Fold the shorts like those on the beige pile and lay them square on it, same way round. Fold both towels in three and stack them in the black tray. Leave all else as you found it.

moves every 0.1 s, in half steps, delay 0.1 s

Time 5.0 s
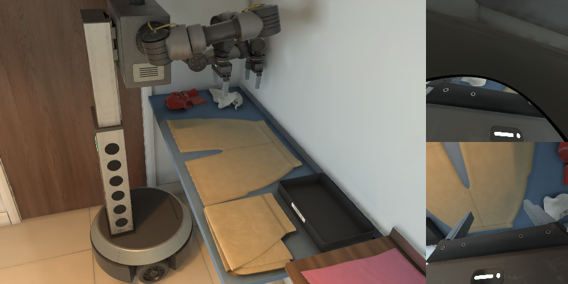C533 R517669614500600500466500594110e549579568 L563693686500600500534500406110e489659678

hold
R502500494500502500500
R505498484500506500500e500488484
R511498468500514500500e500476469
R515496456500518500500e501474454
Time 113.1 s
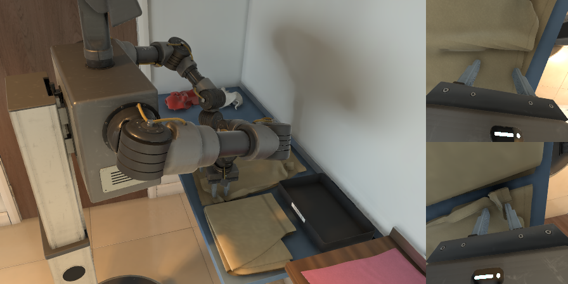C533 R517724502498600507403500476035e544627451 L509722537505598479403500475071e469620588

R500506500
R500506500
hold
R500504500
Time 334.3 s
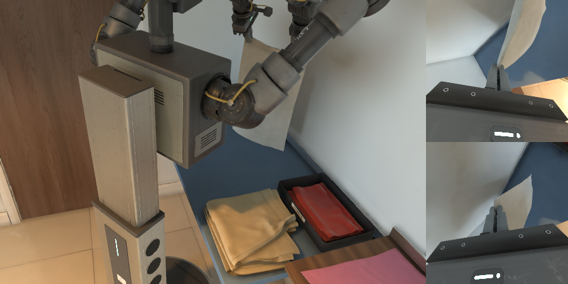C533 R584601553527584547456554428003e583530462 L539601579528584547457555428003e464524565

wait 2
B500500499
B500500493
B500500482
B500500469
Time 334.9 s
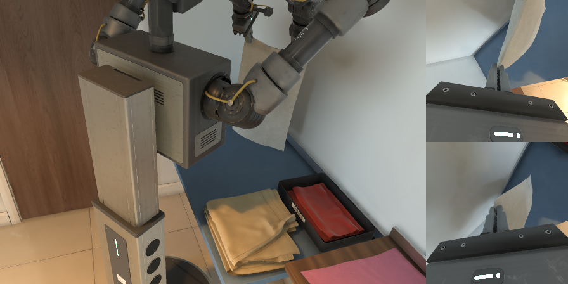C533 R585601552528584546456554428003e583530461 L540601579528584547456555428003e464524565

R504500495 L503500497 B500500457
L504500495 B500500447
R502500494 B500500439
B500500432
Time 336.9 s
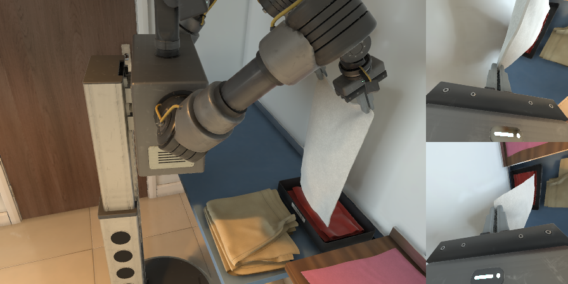C533 R603601451552584516420554475003e542530385 L587601501552584516420555475003e521524541

hold
hold
hold
hold
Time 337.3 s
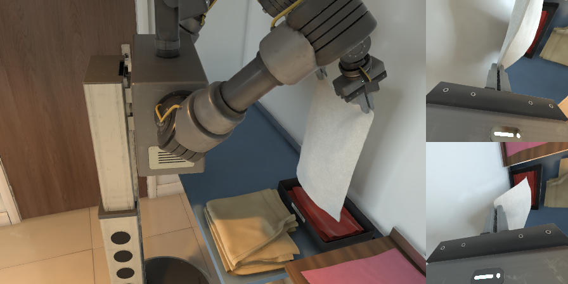C533 R603601451552584516420554475003e542530385 L587601501552584516420555475003e521524541

hold
hold
hold
hold
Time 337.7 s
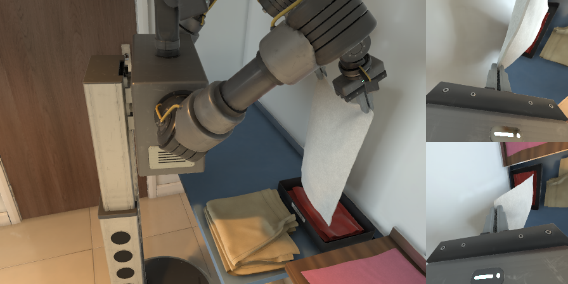C533 R603601451552584516420554475003e542530385 L587601501552584516420555475003e521524541

hold
hold
hold
hold
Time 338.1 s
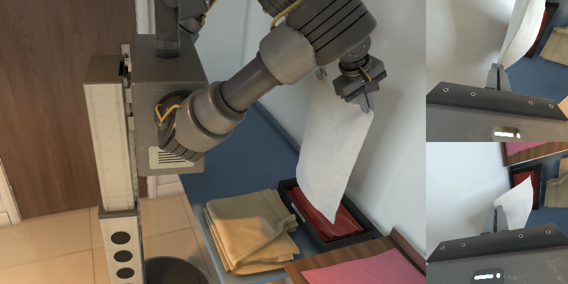C533 R603601451552584516420554475003e542530385 L587601501552584516420555475003e521524541

hold
hold
hold
hold
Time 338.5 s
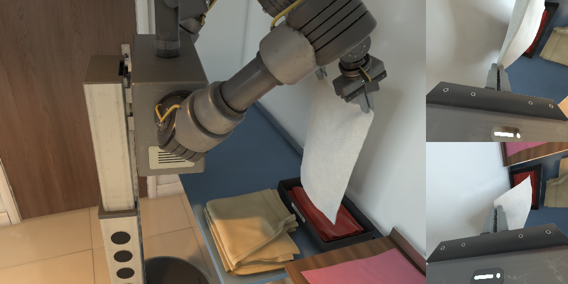C533 R603601451552584516420554475003e542530385 L587601501552584516420555475003e521524541

hold
hold
hold
hold
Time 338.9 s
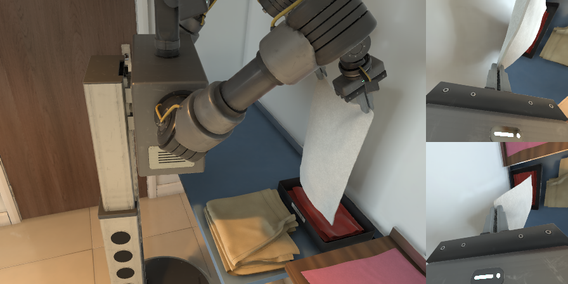C533 R603601451552584516420554475003e542530385 L587601501552584516420555475003e521524541

hold
hold
hold
hold
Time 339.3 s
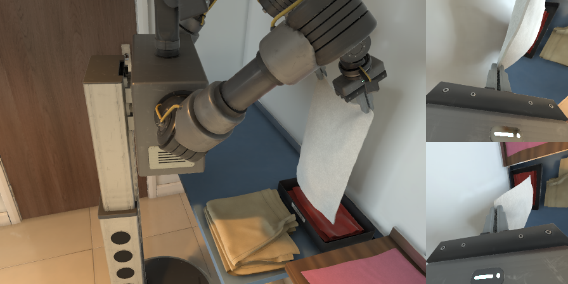C533 R603601451552584516420554475003e542530385 L587601501552584516420555475003e521524541

hold
hold
hold
hold
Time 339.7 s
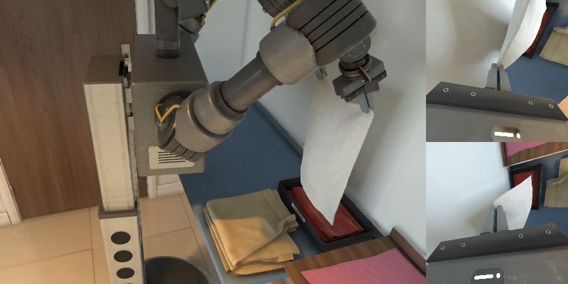C533 R603601451552584516420554475003e542530385 L587601501552584516420555475003e521524541

hold
hold
hold
hold
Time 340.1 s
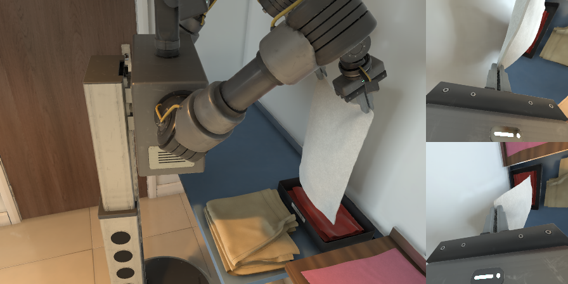C533 R603601451552584516420554475003e542530385 L587601501552584516420555475003e521524541

hold
hold
hold
hold
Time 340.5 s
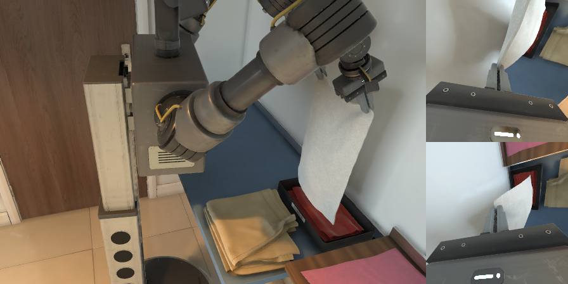C533 R603601451552584516420554475003e542530385 L587601501552584516420555475003e521524541

hold
hold
hold
R499502502 L499502502
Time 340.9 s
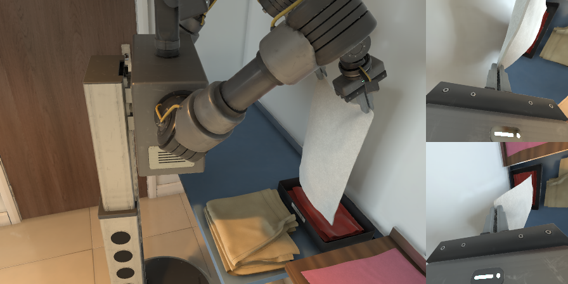C533 R603601451552584516420554475003e542530385 L587601501552584516420555475003e521524541

R497504500 L497506503
R496506502499500502500 L495510503500500503500
R493508502 L493512505
R492512504500500503500 L491516508499500504500
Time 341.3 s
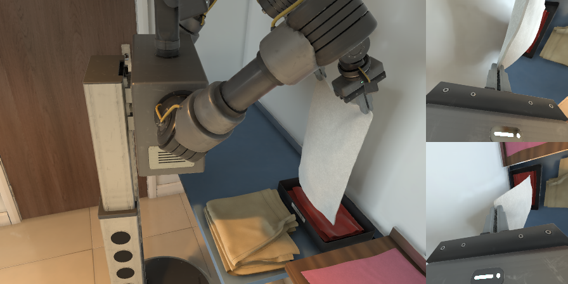C533 R602602451551584516420554475003e542530385 L586602502552584516420554475003e521524541

R492514504499500504500 L490518510
R492514504 L490520510499500504500
R492514504 L492518509499502504500
R492512504500500503500 L492518509499502504500
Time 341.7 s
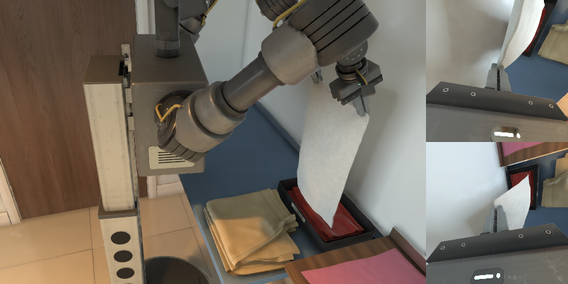C533 R601604452549586515418552474003e543531386 L585606503550585516419552474003e523525543

R493510502499500504500 L492514506
R496508502 L493510505499500502500
R496506502 L495508503
hold
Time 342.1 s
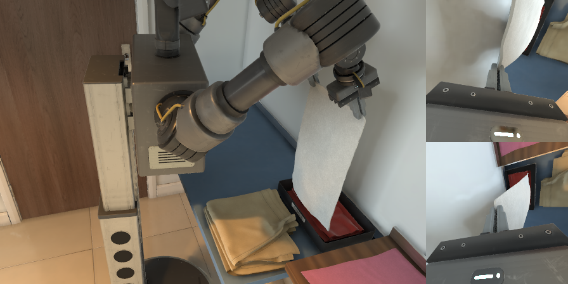C533 R600607453548587515417550474003e544531386 L583609504548586515418551475003e524526545

hold
L500500500502500501500
hold
hold
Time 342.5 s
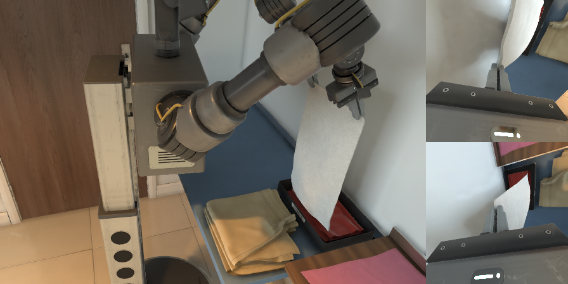C533 R599607453548587515417550474003e544531387 L583609505548586515417550474003e524526546

hold
R500500500 L499498502
hold
hold
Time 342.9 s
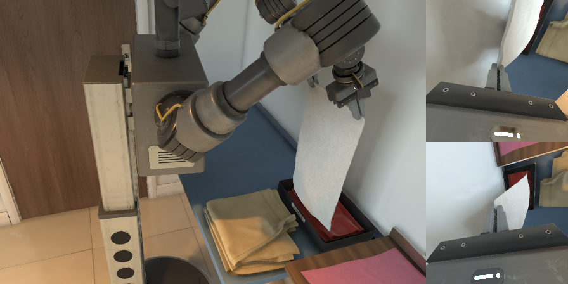C533 R599607453548587515417550474003e544531387 L583609505548587515417550475003e524526545

hold
L500500500
hold
hold
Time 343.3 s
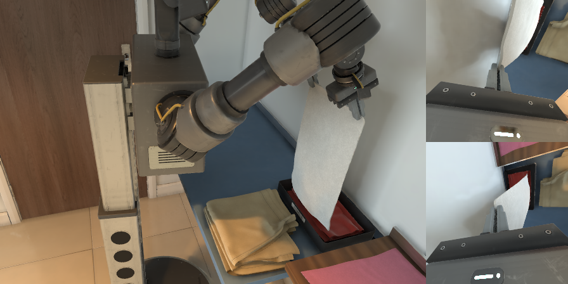C533 R599607453548587515417550474003e544531387 L583609505548587515417550475003e524526546

hold
hold
hold
hold
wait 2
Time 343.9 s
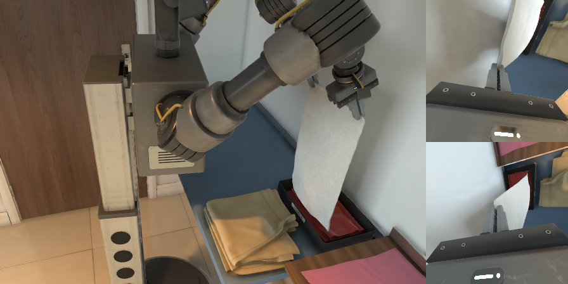C533 R599607453548587515417550474003e544531387 L583609505548587515417550475003e524526546

R504500498 L503500500
R508500496 L508502499
R514502496 L514504499
R518506497 L518508500
R521512499 L520512501
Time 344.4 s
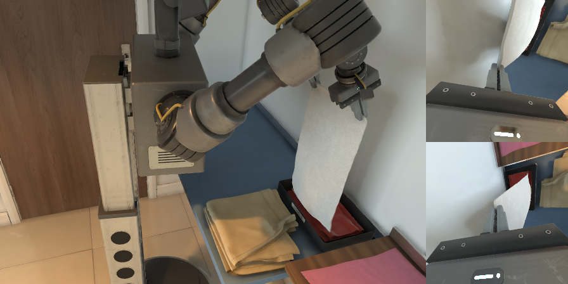C533 R601607452548587515417550474003e545532386 L585610504548587515417550474003e525527545

R523516503 L522516505
R521520506 L521520506
R518522507 L518522507
R518524507 L518522507
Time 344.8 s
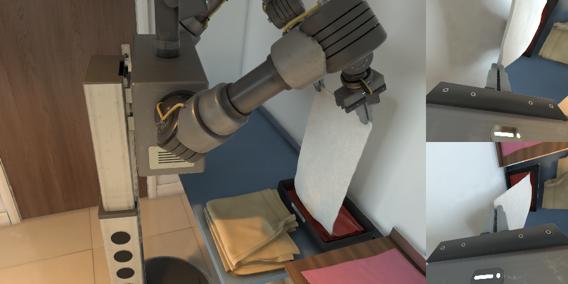C533 R606611453548587515417550474003e548534387 L589613505548587515417550474003e528529545

R519522508 L519520508
R521520509e515508517 L521518509498500499500e512510502
R522518510500500497500 L522516510
R522518510 L521516512501500498500
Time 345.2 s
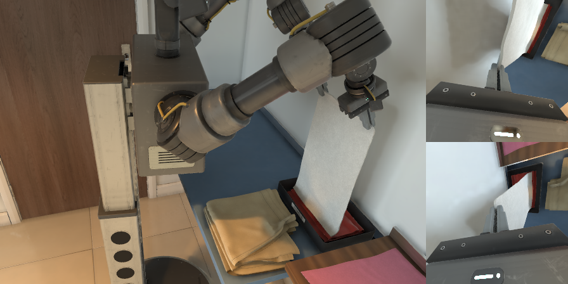C533 R610615454548587515417550474003e552537390 L594617507548586515418550474003e532532545

R521518509 L521516512501500498500
R522518508501502498500 L521518509501500498500
R522520508 L522520508
R522522508500500497500 L522520508501500498500
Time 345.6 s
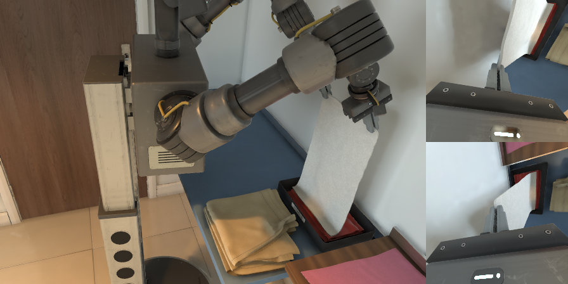C533 R614619456549586515418551475003e555539393 L598621509549586515418551474003e534535545

R522520508 L521520509
R521522506 L519520508500500497500
R519520508501500498500 L519522508
R519522508 L519522508501500498500
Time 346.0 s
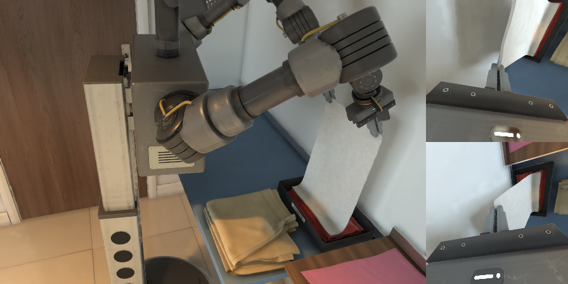C533 R619623458550585515419552474003e559542395 L602625510550585515419552474003e537538546

R519522508503500497500 L519522508
R521522506 L519522508501500498500
R519522505500500497500 L519522508
R518522507e521526506 L518522507500502497500
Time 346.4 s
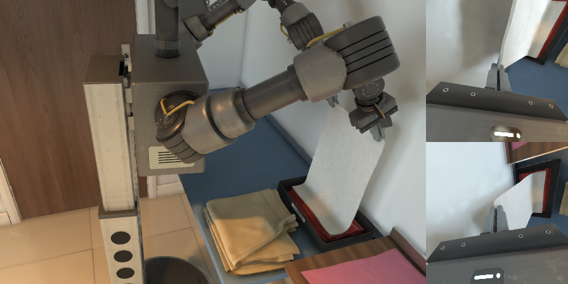C533 R623628459551585516419553475003e562546396 L606630512550585516419553474003e541542546

R519522508500500497500e522530502 L519524508
R521522506 L519522508503500497500
R521522506 L519522508
R519522505501502498500 L519522505
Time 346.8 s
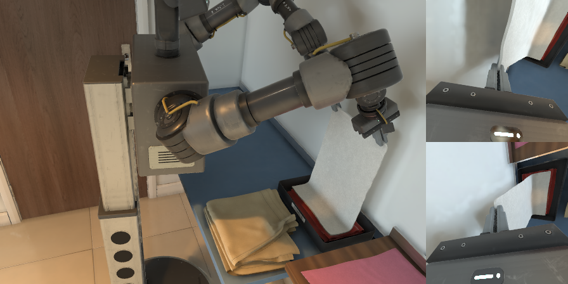C533 R627633461552584516420554475003e566551398 L610634513552584516420554475003e544546546

R519522505 L519522508500500497500e511514496
R521522506501500496500 L519522508
R521522506 L518522507
R519522505 L519522505501500498500e516528505
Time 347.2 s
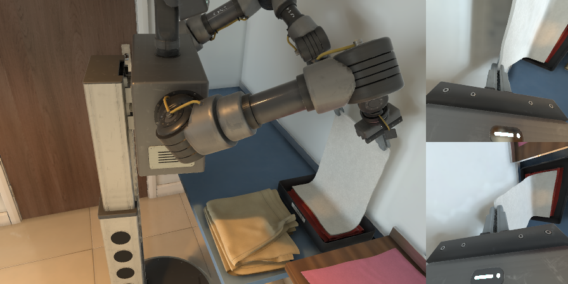C533 R631637462553583516421556475003e569555400 L614639514553583516421555475003e546549545

R519522505501500498500 L519522505503500497500e521536512
R516520505 L518520507
R515516504500500497500e512522502 L515518507
R510512503e511524499 L510512503
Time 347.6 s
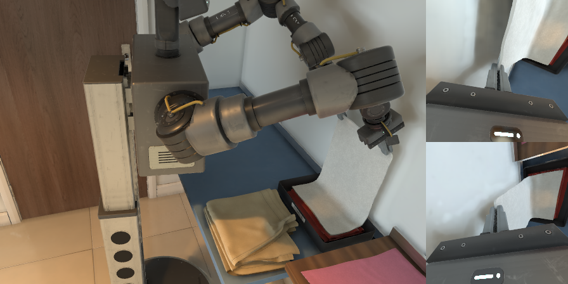C533 R635642463554582517421557475003e572560401 L618644516554583517421556475003e550556547

R507508501e511524496 L506508502
R504502501e505512497 L503504500
Re501504498
hold
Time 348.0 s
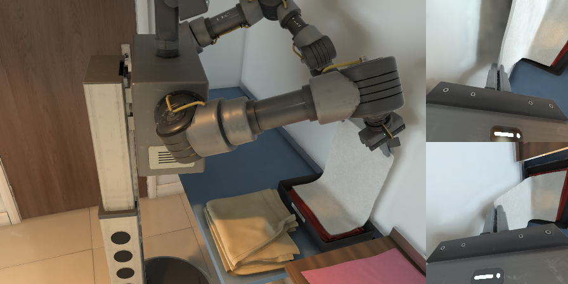C533 R636643464554582517422557475003e573563401 L619645516554582517421557475003e551557546

hold
L499498502
hold
hold
hold
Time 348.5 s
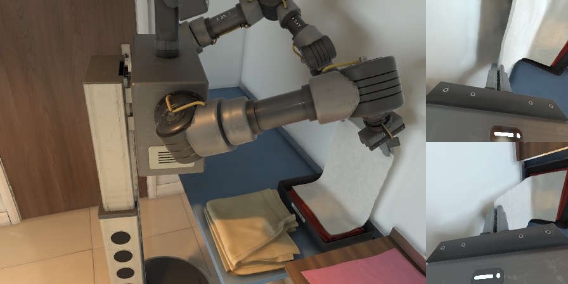C533 R636643464555582517422557475003e573563401 L619645516554582517421557475003e551557547

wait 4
R498500499
R496502499 L496502499
R491506498500500503500 L490504497
R485508496 L484508495500502503500
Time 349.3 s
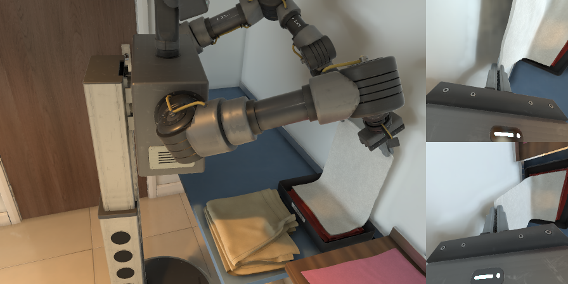C533 R635643464554582517422557475003e573563401 L619645516554582517421557475003e551557547

R479512494499500504500 L479512494499502504500
R475516493498500506500 L475516493498502506500
R472520493499500507500 L474518491498500506500
R472522493499500507500 L474522491499500507500
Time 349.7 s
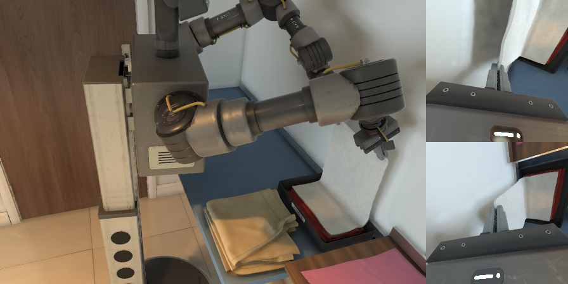C533 R631646462551584516420554475003e573563400 L615648514552584516420554475003e551557547

R472524490498500506500 L474524491499500507500
R474526491497500507500 L475526493499500507500
R475528493497500507500 L475528493498500506500
R477528494498500506500 L477528494497500507500
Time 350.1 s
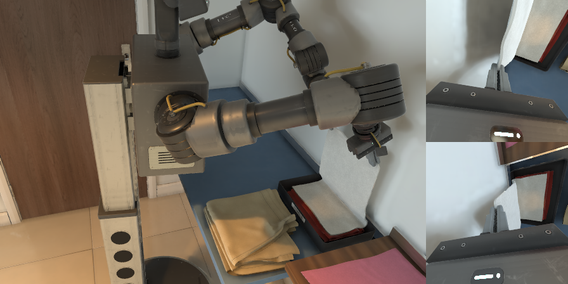C533 R626651461547587515417550474003e573565398 L610653513548586515417550474003e552559547

R477528494498500506500e503506500 L477528494497502507500
R478528492499500507500e503506500 L478528492498500506500
R478528492499500507500 L478528492498500506500
R478528492498500506500 L477528494499500507500e505510494
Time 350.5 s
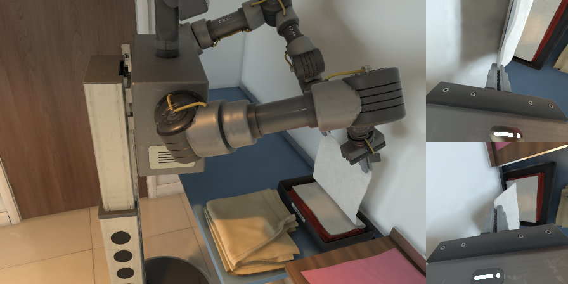C533 R621657460544589514415546474003e574566398 L605658511544589514416546473003e553562547

R478528492498500506500 L477528494499500507500e504510495
R477528494498500506500 L477528494498500506500e505512497
R475528493498500506500 L475528493498500506500
R477526494498500506500 L475528493498502506500
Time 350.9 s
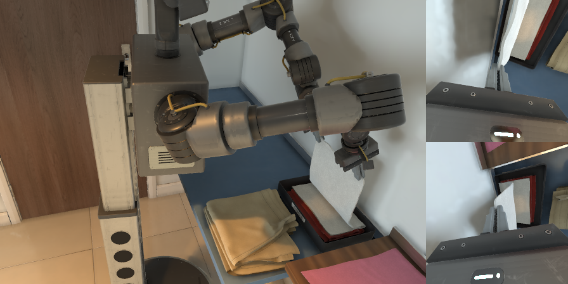C533 R617662458540591513413542473003e575569397 L601664510541590512414543473003e554564547

R475526493498500506500 L475528493499500507500
R475528493498500506500 L477528494498500506500
R475528493498500506500 L476526491498500506500
R478528492498500506500 L475528493498500506500
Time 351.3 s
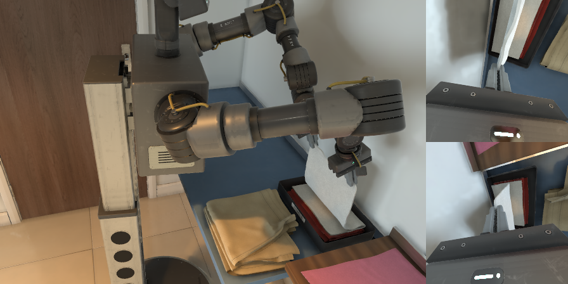C533 R612668457536592512412538472003e576571397 L596670509537592511412539473003e556567546

R478526492498500506500 L475528493499500507500
R475528493498500506500 L477528494498500506500
R475526493498500506500 L478526492498500506500
R477526494499500504500 L477526494498500506500
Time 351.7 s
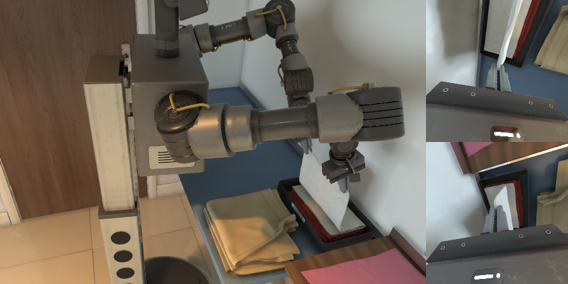C533 R607673455533594510410534472003e577575397 L592675507534594510411535472003e557571546

R477526494499500504500 L475526493498500506500
R478524492498500506500 L478524492498500506500
R482520493e503506503 L482520493498500506500e502510491
R487516497499500504500e502504504 L487516497
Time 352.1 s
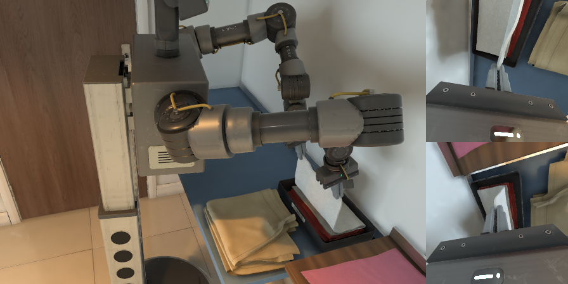C533 R603678454529595509409531472003e578578397 L587680505530595509409531472003e558575546

R491512498 L490510500500500503500
R494506498 L493506499
hold
hold
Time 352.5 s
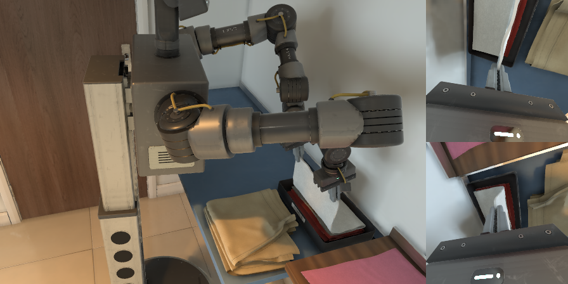C533 R602680453528596509409530471003e578579397 L585682505529595509409530472003e558576545

hold
hold
hold
hold
